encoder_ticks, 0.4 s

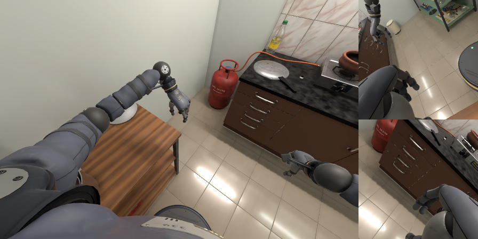R joints 45 78 -81 121 22 -55 84, 438 -361 132, -1 0 -100, 96 -27 -1, 42, tips 14 18 124, 24 75 126, 7 76 125, -10 40 66, -21 39 59. L joints 52 27 -48 73 89 -95 -78, 528 134 193, -3 1 -100, 40 92 0, 35, tips 15 -12 124, 15 -81 126, 7 -43 74, -10 -41 66, -22 -39 60. Torso joints 823. Base. Camera 122 20 726, 58 16 -80, 26 -96 0
2562,2934,1130,3424,2300,1417,3005,42,14,18,124,24,75,126,7,76,125,-10,40,66,-21,39,59,2644,2360,1505,2883,3060,969,1160,35,15,-12,124,15,-81,126,7,-43,74,-10,-41,66,-22,-39,60,823,0,0,2048

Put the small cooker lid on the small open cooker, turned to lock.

2561,2934,1130,3424,2300,1416,3005,42,15,18,124,24,75,125,7,75,125,-10,40,66,-21,39,59,2579,2449,1561,2923,3062,1035,1275,35,15,-12,124,16,-82,126,7,-43,74,-10,-41,66,-21,-39,60,823,0,0,2048
